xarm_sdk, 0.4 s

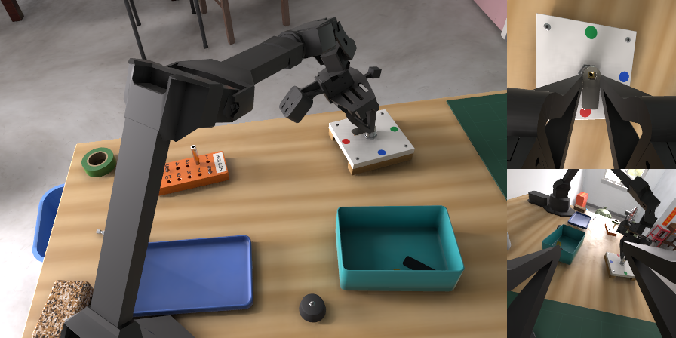R 289 -155 1016, -3 98 -22, 93 10 35, 66. L 453 77 856, -9 -39 -92, -97 -19 18, 17. Camera -118 275 1397, 68 1 -73, -8 -99 -9
right.set_servo_cartesian([288.6, -155.3, 1016.0, 122.2, -65.9, 151.6])
right.set_gripper_position(850)
left.set_servo_cartesian([453.3, 76.9, 856.2, 169.1, -21.0, -74.8])
left.set_gripper_position(220)

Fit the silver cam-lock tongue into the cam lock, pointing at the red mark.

right.set_servo_cartesian([288.5, -155.3, 1015.9, 122.3, -66.0, 151.5])
left.set_servo_cartesian([454.0, 76.7, 854.4, 169.3, -21.1, -74.9])
left.set_gripper_position(91)
